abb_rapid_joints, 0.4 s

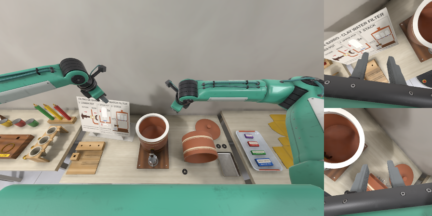R joints 88 35 -93 122 59 -81 33, 551 -81 461, 46 7 -89, 75 -57 34, 38. L joints 102 65 -100 120 78 -78 13, 562 316 509, 34 1 -94, -65 -72 -24, 38. Torso joints 839. Base. Head 0 48. Camera 136 2 908, 67 0 -75, 0 -100 0
T_ROB_R: MoveAbsJ [88.3,35.4,-93.5,121.8,58.9,-81.5,33.4], vmax, fine, tool0;
T_ROB_R: g_MoveTo 37.7;
T_ROB_L: MoveAbsJ [102.0,64.8,-99.5,120.1,77.7,-77.8,13.4], vmax, fine, tool0;
T_ROB_L: g_MoveTo 38.2;
Set_torso [839.1];
Set_base [0.0,0.0,0.0];
Set_head [0.0,48.0];

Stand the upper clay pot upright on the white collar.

T_ROB_R: MoveAbsJ [88.4,35.6,-93.4,122.4,58.9,-81.7,33.8], vmax, fine, tool0;
T_ROB_L: MoveAbsJ [102.2,65.0,-99.4,120.8,77.7,-78.0,13.7], vmax, fine, tool0;
Set_base [-47.4,-2.7,-5.9];
